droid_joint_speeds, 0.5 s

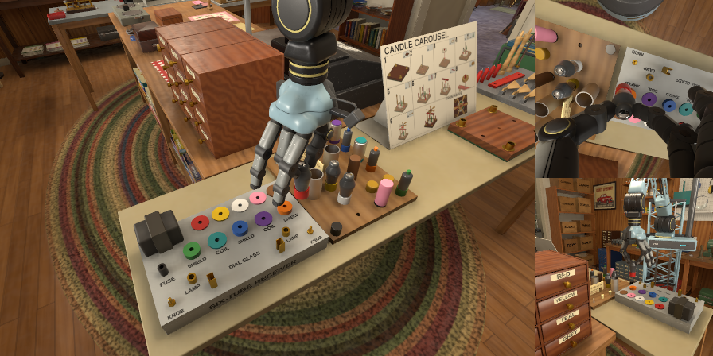R joints 29 25 16 117 -10 39 -85, 602 -149 192, -1 1 -100, 21 98 1, 20, tips 0 -23 175, 30 95 176, 0 21 177, -30 95 176. Torso joints 506. Camera 398 239 560, 44 -59 -68, -82 -58 -3

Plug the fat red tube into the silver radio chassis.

[-0.21, 0.27, 0.15, -0.37, -0.17, 0.15, -0.23, 0.97, 0.000, 0.000, 0.000, 0.000, 0.000, 0.000, 0.000, 0.000, 0.000, 0.000, 0.000, 0.000, 0.000]
